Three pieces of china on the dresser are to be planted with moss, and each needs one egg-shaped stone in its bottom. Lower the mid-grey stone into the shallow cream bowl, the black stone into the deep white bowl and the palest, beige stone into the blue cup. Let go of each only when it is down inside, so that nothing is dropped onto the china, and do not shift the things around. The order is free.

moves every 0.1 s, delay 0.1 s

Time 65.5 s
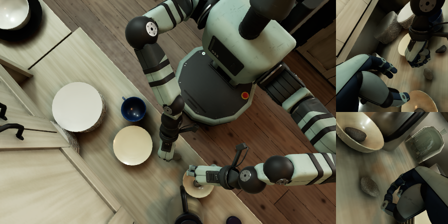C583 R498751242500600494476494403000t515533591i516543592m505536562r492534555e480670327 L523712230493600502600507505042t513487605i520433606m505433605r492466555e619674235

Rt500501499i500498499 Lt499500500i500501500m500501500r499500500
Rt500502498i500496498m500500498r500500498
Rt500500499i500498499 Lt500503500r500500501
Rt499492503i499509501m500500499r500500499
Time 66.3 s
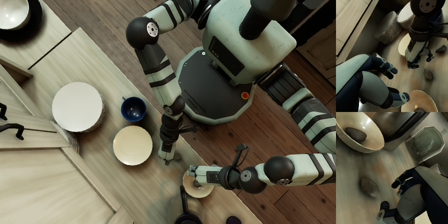C583 R498751242500600494476494403023t512515592i513564592m505536562r492534555e480670326 L523712230493600503600507505040t513487604i520434606m505435605r492466555e619674235

Rt500497499
hold
R502500500501500502500
R507503497503499505500
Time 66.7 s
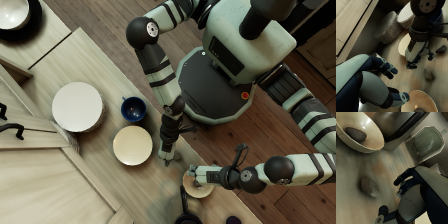C583 R498751242499600494476494403030t512510591i513569592m505536562r492534556e481670326 L523712231493600503600507505040t513487604i520435606m505435605r492466555e619674235

R510506495505499508500
R510507495506499509500
R509507496505499508500
R506507498503499506500
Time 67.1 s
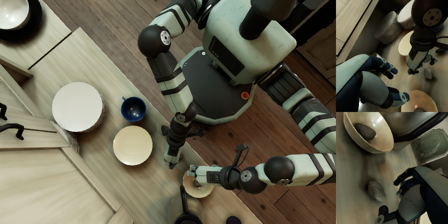C583 R501754240489599501478499402030t512510591i513569592m505536562r492534556e488670320 L523712230493600503600507505040t513487604i520435606m505435605r492466555e619674235

R503508500
R501509501
R500511501
R500511501
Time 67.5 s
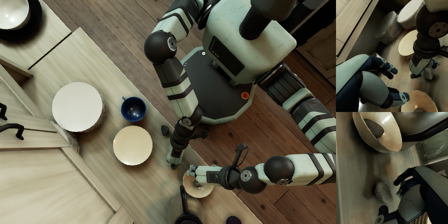C583 R502758240485599503478500402030t512510591i513569592m505536562r492534556e492673317 L523712231493600502600507505040t513487604i520435606m505435605r492466555e618674235

R501509501
hold
hold
hold
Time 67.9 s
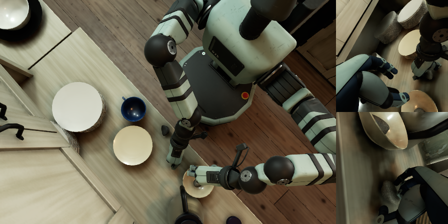C583 R503761239485599503479500402030t512510591i513569592m505536562r492534556e492674316 L523712230493600503600507505040t513487604i520435606m505435605r492466555e618674235

Rt501503500i501497500
Rt501505500i501495500
Ri500495500
Rt500504500i500495500
Rt500503500i500495500
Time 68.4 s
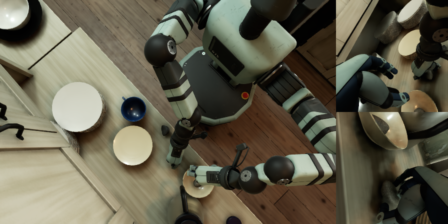C583 R503761239485599503479500402023t513514591i513564592m505536562r492534556e492674316 L523712230493600503600507505040t513487604i520435606m505435605r492466555e618674235

Rt501502500i501495500
Rt501502500i501495500
Rt501502500i500500499
Rt500500499i500498499r500500499
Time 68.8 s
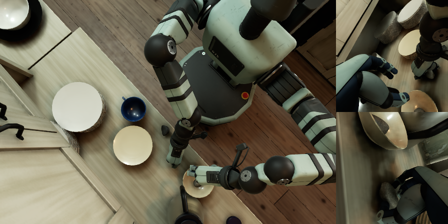C583 R503761239485599503479500402019t514517591i514559592m505536562r492534556e492674316 L523712230493600503600507505040t513487604i520435606m505435605r492466555e618674235

Rt499502499i500496499m500500497r500500498
Ri501496499r500500497
Rt500504499i501495499m500500497
Rm500500497r500500498
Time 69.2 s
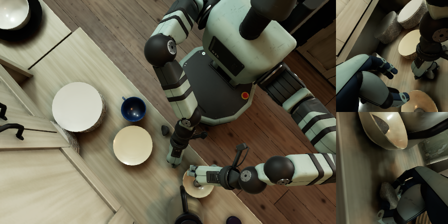C583 R503761239485599503479500402017t513517590i514558591m505536560r492534553e492674316 L523712230493600503600507505040t513487604i520435606m505435605r492466555e618674235

Rr500500498
Rm500500497r500500498
Ri500494498r500500498
R500498501
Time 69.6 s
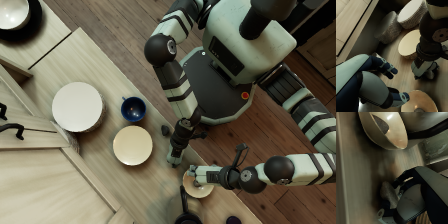C583 R503761240485599503479500402016t514519590i514558592m505537556r492534551e492674316 L523712231493600503600507505040t513487604i520435606m505435605r492466555e618674235

Rt500503499i501494498m500501498r500501498
R500497501
R500497502
hold
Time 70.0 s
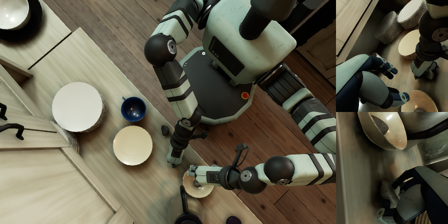C583 R503760240485599503479500402015t514520590i514558592m505538554r492535549e492674316 L523712230493600503600507505040t513487604i520435606m505435605r492466555e618674235

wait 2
R500498501
R500497501
R500496501
hold
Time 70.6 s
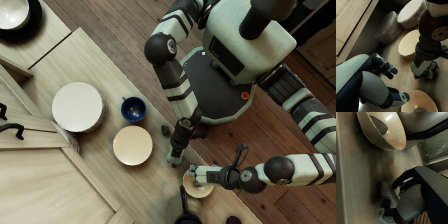C583 R503760240485599503479500402015t514520590i514558592m505538554r492535549e492674316 L523712230493600503600507505040t513487604i520435606m505435605r492466555e618674235

R500498501
R500498501
hold
hold
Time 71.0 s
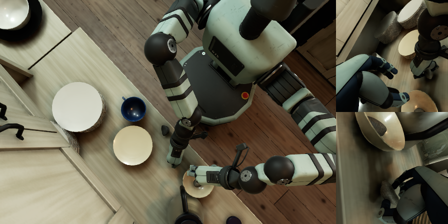C583 R503759239485599503479500402015t514520590i514558592m505538554r492535549e492673316 L523712230493600503600507505040t513487604i520435606m505435605r492466555e618674235

R500492502 L498499503500501501500
R500485502 L495499505500503501500
R500484502499501498500 L493499507500504501500
R499486503497502495500 L492499507500504502500
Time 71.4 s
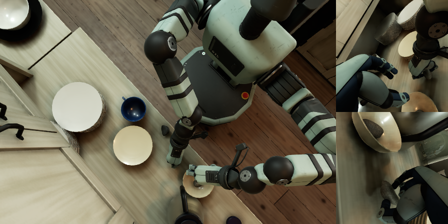C583 R503755240485599503478500402015t514520590i514558592m505538554r492535549e492671318 L522712231492600503600508502040t513487604i520435606m505435605r492466555e617674235

R496487504495503490500 L490498508500504503500
R495488506493503486500 L489498509500505503500
R494489507492503485500 L488498510500505502500
R494489507492504484500 L488498509500505502500
